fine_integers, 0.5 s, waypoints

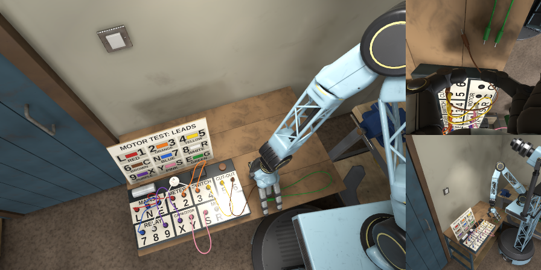R 342 284 107, -9 10 -99, -97 -23 6, 22, tips 0 -24 158, 30 124 157, 0 22 161, -30 123 158. Camera 108 483 1172, 42 0 -91, -14 -99 -6
34209,28432,10698,-24370,19331,2064,2250,0,-2363,15773,3034,12439,15690,0,2217,16057,-3034,12325,15836

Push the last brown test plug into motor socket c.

33923,28256,8258,-25449,17923,1413,2219,0,-2351,15777,3034,12464,15660,0,2231,16081,-3034,12511,15656
